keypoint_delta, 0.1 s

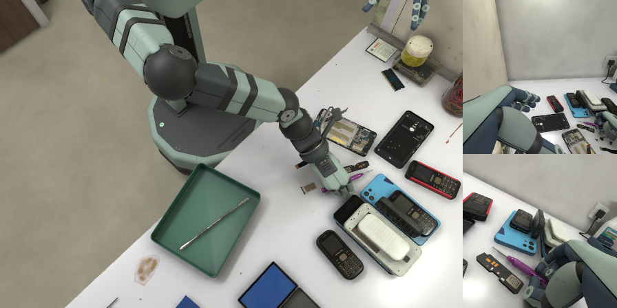R 208 803 280, 42 91 -3, 36 -20 -91, 1, tips 15 28 90, 16 46 91, 5 37 62, -9 34 55. L 282 564 552, -39 66 -65, -86 -1 50, 81, tips 13 10 103, 18 -89 104, 3 -89 105, -11 -90 102. Camera 803, -6 91 41, 100 7 0

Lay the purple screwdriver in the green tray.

R499500500502499496499501504t500504499i501497499m500500497r500500497 L500500500500500500500500500
